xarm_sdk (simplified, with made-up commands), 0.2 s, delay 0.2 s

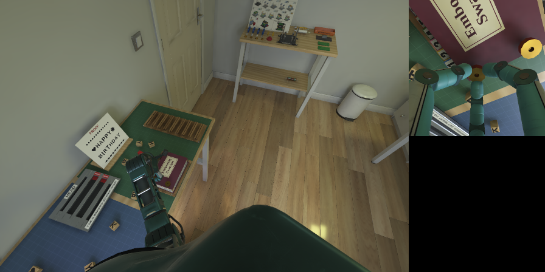R 502 -214 75, 0 0 -100, -75 67 0, 18, tips 0 -17 152, 15 9 152, -15 9 152. Base. Head -52 52. Camera 77 -59 870, 39 -49 -78, -78 -62 0
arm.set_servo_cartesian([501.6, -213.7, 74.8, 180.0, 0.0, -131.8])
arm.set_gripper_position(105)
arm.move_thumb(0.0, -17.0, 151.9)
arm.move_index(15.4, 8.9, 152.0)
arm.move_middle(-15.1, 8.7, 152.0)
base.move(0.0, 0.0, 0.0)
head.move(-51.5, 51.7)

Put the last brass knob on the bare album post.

arm.set_servo_cartesian([501.5, -213.8, 74.3, 179.9, 0.1, -168.8])
arm.set_gripper_position(19)
arm.move_thumb(0.0, -5.2, 146.5)
arm.move_index(2.2, 0.3, 144.9)
arm.move_middle(-2.1, -1.3, 144.4)
base.move(0.3, 0.0, 0.0)
